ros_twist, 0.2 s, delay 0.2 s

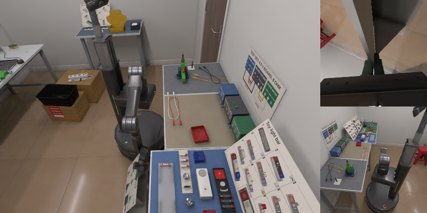R 149 -546 305, -18 -76 -63, 84 20 -50, 3. Base. Camera 562 -1129 1699, -21 70 -68, 97 23 -6

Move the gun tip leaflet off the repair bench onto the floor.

twist: {linear: {x: 0.001, y: 0.003, z: -0.084}, angular: {x: 0.00, y: 0.00, z: 0.00}}
gripper: {position: 0.000}
cmd_vel: {linear: {x: 0.000, y: 0.000}, angular: {z: 0.00}}
